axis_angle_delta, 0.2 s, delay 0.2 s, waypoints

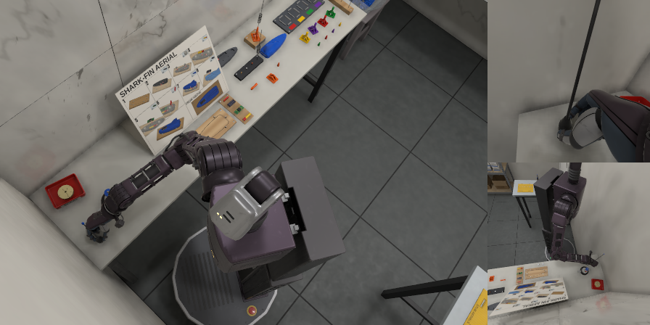R 452 -164 28, 8 49 -87, 99 -16 0, 7, tips 13 26 104, 13 55 105, 5 37 59, -8 34 53, -17 33 48. Base. Camera 206 175 1389, -20 -34 -92, -96 25 12

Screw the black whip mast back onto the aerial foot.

position: -0.2 -0.5 3.1; rotation: 0.01 0.00 1.00 5.5; gripper: 0.0; thumb: 0.1 1.3 -0.4; index: 0.2 -1.3 -0.4; middle: 0.0 0.0 -0.2; ring: 0.0 0.0 -0.2; little: 0.0 0.0 0.0
base: 0.0 0.0 0.0
